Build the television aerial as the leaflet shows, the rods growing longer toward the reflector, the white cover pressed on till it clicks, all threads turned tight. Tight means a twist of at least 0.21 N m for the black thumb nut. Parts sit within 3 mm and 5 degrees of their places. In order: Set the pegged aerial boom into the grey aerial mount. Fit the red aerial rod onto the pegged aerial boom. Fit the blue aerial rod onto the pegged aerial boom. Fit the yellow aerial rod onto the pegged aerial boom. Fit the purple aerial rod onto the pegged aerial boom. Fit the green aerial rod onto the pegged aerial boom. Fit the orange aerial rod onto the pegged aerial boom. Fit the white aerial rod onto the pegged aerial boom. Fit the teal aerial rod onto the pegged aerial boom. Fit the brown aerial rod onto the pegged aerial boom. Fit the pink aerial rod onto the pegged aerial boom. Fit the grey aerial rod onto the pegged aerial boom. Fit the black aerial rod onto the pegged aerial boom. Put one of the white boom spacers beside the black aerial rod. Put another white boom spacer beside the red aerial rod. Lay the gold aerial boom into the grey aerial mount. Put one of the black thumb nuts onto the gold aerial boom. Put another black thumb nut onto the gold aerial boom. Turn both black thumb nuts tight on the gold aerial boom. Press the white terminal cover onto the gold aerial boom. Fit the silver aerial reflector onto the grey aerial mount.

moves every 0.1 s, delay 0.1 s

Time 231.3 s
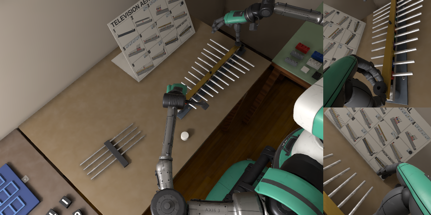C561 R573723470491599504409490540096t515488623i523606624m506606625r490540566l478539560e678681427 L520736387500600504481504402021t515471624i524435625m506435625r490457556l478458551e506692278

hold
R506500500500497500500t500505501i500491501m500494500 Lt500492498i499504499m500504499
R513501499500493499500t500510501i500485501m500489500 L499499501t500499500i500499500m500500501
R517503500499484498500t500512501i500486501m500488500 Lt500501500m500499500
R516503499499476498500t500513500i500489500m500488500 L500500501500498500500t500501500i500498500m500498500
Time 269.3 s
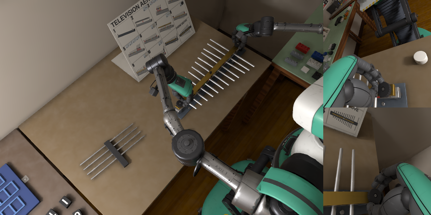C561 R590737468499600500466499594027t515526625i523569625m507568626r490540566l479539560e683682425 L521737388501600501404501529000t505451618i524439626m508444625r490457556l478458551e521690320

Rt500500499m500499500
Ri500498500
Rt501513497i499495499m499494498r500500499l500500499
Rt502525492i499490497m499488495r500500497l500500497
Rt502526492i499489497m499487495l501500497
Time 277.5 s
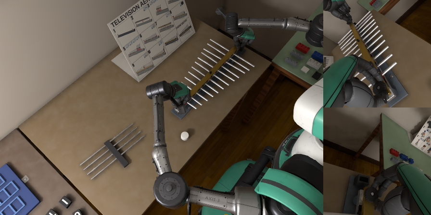C561 R591737466500600500587500549008t506537621i523566625m506556623r489543556l478542551e650682432 L519737387500600502424501436020t520470624i524435625m506435625r490460562l479460556e508694290

L500500500499520500500t495471488i498515495m500514494r500500497l500500498
L500500500499519500500l500499498
L500500500500513500500t493472488r500499498l500499498e504496512
hold
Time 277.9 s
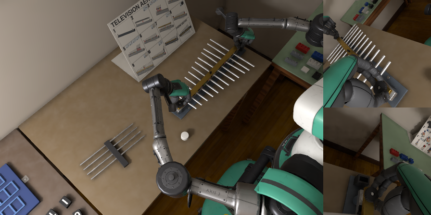C561 R591737466500600500587500549008t506537621i523565625m506556623r489543556l478542551e650682432 L519737387500600501410500457019t523470624i523435625m505437625r491460559l479460553e510694298

L500500499499502500500t490472488r499499498l500499498
hold
Lt488472488r499499499l500499499
L500500499500505500500
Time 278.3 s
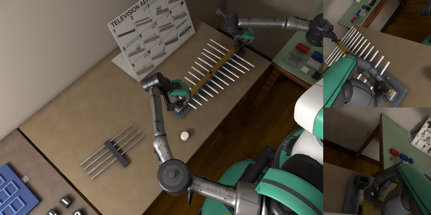C561 R591737466500600500587500549008t506537621i523565625m506556623r489543556l478542551e649681432 L519737387500600501409500459019t523469624i523434625m505437625r490459557l478459551e510693299

L500500499500513500500
L500500499499519500500t487472488r500498499
L499500500499521500500
L498500502500521500500t487472488i499511497m500515494
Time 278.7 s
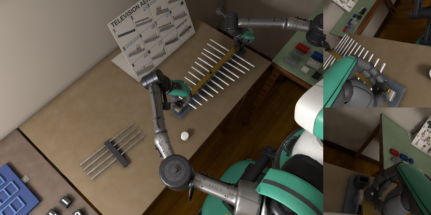C561 R591737466500600500587500549008t506538621i524566625m506556623r489543556l478542551e649681432 L520737386500600501403500475018t521469624i523438624m506435625r490458556l478458551e512693303

L498500502500521500500
L498500502500521501500
L498500505500520501500t486475488i499507498m500517493
L499500506500516501500
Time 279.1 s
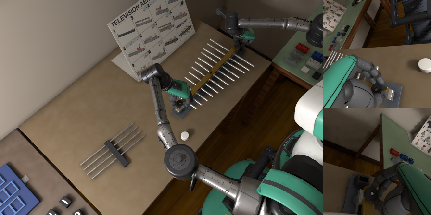C561 R591737466500600500587500549008t506538621i524566626m506556623r489543556l478542551e649682432 L519737386501600501400501503014t521466623i524441624m506434626r490457556l478458551e515693310

hold
hold
hold
Rt506513496i499490498m500495498 Lt494489496i499503499m500509497
R494498506t499500500i500499500m500499500 Lt500501500i500501500m500501500
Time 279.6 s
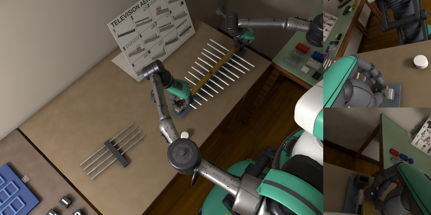C561 R591737466500600500587500549008t506538621i524566626m506556623r489543556l478542551e649682432 L519737386501600501401500514013t522465623i524441624m506434626r490457556l478458551e518692315

Rt500499500i500501500m500501500 Li500499500m500499500
Rt501499500i500502500m500501500 Lt497501500i500499500m500498500
Rt502499499i500502499m500501499 Lt496501500i500498500m500497500
Rt502498500i500502500m501501499 L499499503t496503500i500498500m500497500
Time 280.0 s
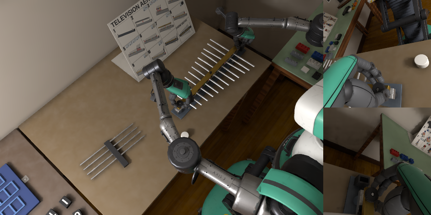C561 R590737467500600500587500549012t504536622i524568626m506559624r489543556l478542551e649681432 L520737386500600501401500514016t526467623i525439624m506433626r490457556l478458551e518691315

R496496504t506488501i500508499m501510500r500499504l500499503e500494500 L499497503t493510501i500492500m500494500r500502504l500501503
R496492504t508480502i500512499m501518500e500490500 L499493503t490512501i500490501m500496500r500501504e499493501
R497486503t510479502i500509500m501519500r500498507l501498506e501487499 L499488502t490511500i499490500m500498499r500502507l501502506
R498482499t506490501i500503500m500511500l501499503e499485499 L499482499t496504500i499496500
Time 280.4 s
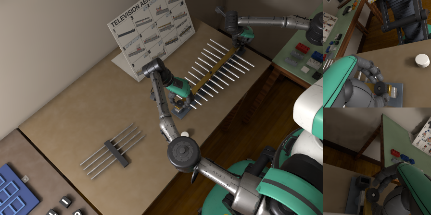C561 R589736468499600500587501549033t509525623i524576625m507570624r490542559l478541553e649680432 L519736387500600501401500514032t519476624i525431625m506427626r490458559l478459553e518691316

R496481491t503498501i500498500m500501501r500500503l500500503e499483498 L496481492500500500500t499500500i499500500r500500503l500500503
R491484483t501503501i500497500r500500502l500500502e494483498 L491482484500499500500r500500502l500500502
R482488471500499500500m500497501r500500502e486481497 L483481476500490500500r500500502l500500502
R474493460499496500500e480477495 L479483470500479499500
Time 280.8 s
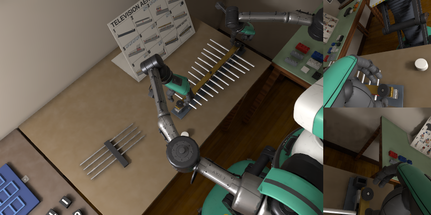C561 R587729465498600501587501550048t515515624i524578625m507579625r490541563l478540557e648673431 L518729385500600501401500514037t515480624i524427625m506427625r490459564l478460558e516687313

R469497450500486500500r500500502l501500501 L478485468500470498500r500500502
R468502446500475500500 L480488468500466497500
R469506446499468500500 L482490471500464498500
R470506450499465500500l500499501e481477491 L483490473500463498500e492499440
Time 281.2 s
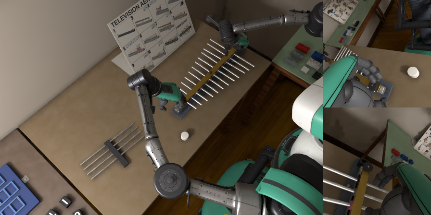C561 R576728446499600501576501565046t515516625i524577625m507578625r490541566l479540559e641667430 L509723372501600501403502477037t515479624i524428625m506427625r490459566l478460559e508688292

R472507453500464500500e482475490 L483492474501463498500e497497440
R473505455500463500500e485484492 L483491473502463498500e501496443
R474506456500463500500e488496496 L483492473502463498500e506496444
R475505459500464500500e489497496 L484492474501463498500
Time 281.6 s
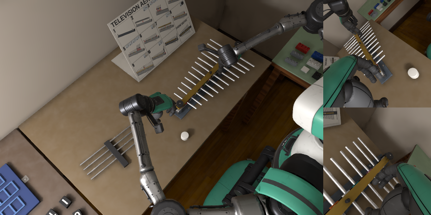C561 R564731426499600501536499593046t515516625i524577625m507578625r490541566l478539560e634660426 L502720362502600504427504432037t515479624i524428625m506427625r490459566l478460559e506687268

R476505460500464500500e490502498 L483491473501463499500
R476505460500463500500 L482491470501464499500
R475503459500463501500 L480488468502468500500
R476506458500464501500 L480491468501474500500
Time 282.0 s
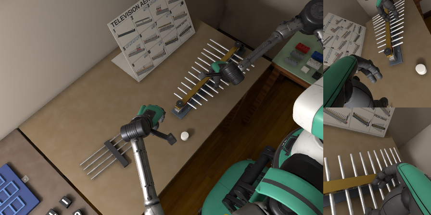C561 R554733410500600502485498599046t515516625i524577625m507578625r490541566l478539560e629660425 L495716351502600507471507405037t515479624i524428625m506427625r490459566l478460559e511684247

R475506458500464501500 L482491473501484500500
R474506458500464501500e488500496 L486493480
R472506456499464501500e486499494 L493497489
R471506453499464501500e481504492
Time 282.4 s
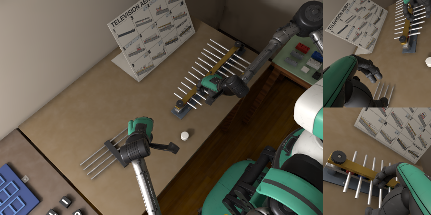C561 R546735395499600502443498582046t515516625i524577625m507578625r490541566l478539560e624661423 L489713340500600509495509401037t515479624i524428625m506427625r490459566l478460559e517682236

R468506449499465502500e477505490 L500499500
R468508447500468502500e471508486
R470512451500479502500e466509481
R474516458499490501500e465514479
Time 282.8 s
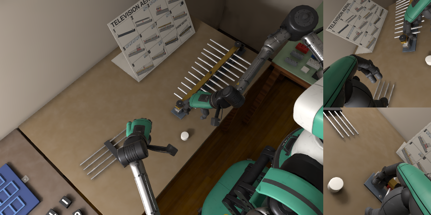C561 R532738372497600502409497540046t515516625i524577625m507578625r490541566l478539560e614662418 L487712338500600509495509401037t515479624i524428625m506427625r490459566l478460559e517682235

R480516470e472511481
R488515482e481512487
R494508493
hold
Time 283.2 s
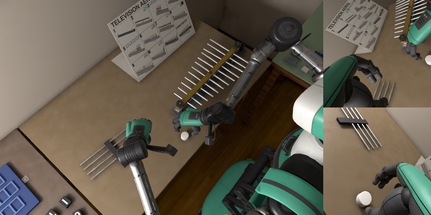C561 R524744359497600501405497532046t515517625i524577625m507578625r490541566l478539560e602667411 L487712338500600509495509401037t515479624i524428625m506427625r490459566l478460559e517682236

hold
hold
hold
hold
hold
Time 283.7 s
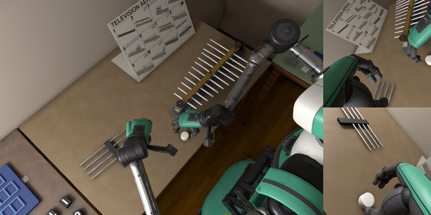C561 R523746358496600501405496532046t515517625i524577625m507578625r490541566l478539560e602668410 L487712338500600509495509401037t515479624i524428625m506427625r490459566l478460559e517683236

R502500501 L501499499
hold
L501499499
hold
hold
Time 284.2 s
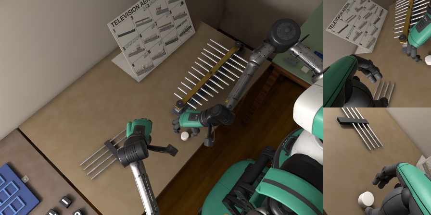C561 R524746358496600501405496532046t515517625i524577625m507578625r490541566l478539560e602668411 L488712338500600509495509401037t515479624i524428625m506427625r490459566l478460559e517682235

R500508499
R500516499
R500520499
R500516500
R500510500 L501499500
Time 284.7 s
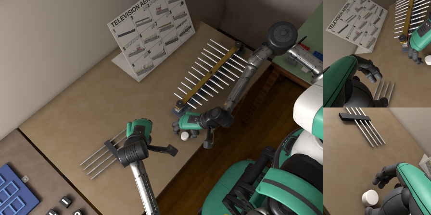C561 R524751358497600501405497532046t515517625i524577625m507578625r490541566l478539560e601671410 L488712338500600509495509401037t515479624i524428625m506427625r490459566l478460559e517682235

hold
R500500500
R501500500
hold
Rt500506500i500495500m500494500
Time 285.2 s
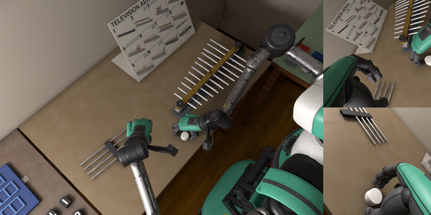C561 R524754358496600501405496532046t515517625i524577625m507578625r490541566l478539560e600673410 L488712338500600509495509401037t515479624i524428625m506427625r490459566l478460559e517682235

Rt500511500i500489500m500489500
R500500500t500512500i500488500m500488500
Rt500512500i500488500m500488500
Rt500502499i500500499m499499499
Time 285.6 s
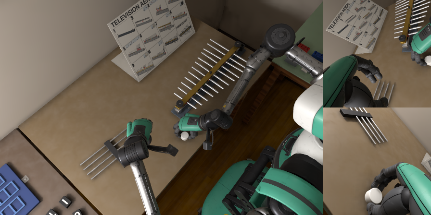C561 R524754358496600501405496532027t515525625i524567626m507568626r490541566l478539560e600673410 L488712338500600509495509401037t515479624i524428625m506427625r490459566l478460559e517682235

Rt501509497i499499499m499497498r500500498l501501498
Rt502516495i499496498m499495497r500500497
Rt501516495i499493498m500493497l501500497
R501494501t501516496i499491498m500490497r500500497l501500497
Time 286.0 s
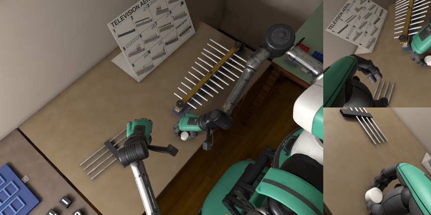C561 R524754358497600501405496532025t516527624i524567625m506568625r490541564l479540558e600673410 L488712338500600509495509401037t515479624i524428625m506427625r490459566l478460559e517682235

R502484504r500500497e506486503
R504470510l500500498
R507457517500502500500m500491497r500500497l500500498
R513455529500505500500
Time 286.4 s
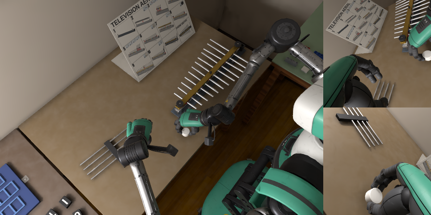C561 R525748360496600501405496532025t516527624i524566625m506567625r490540561l479540555e603668412 L488712338500600509495509401037t515479624i524428625m506427625r490459566l478460559e517682235

R519461543500508500500t500517495i499493498m500492497r500501497l500501498e538478520
R524473553500510500500e545485523
R527484559500512499500e548493522
R528491562500513499500r500501498l500501498e548499520
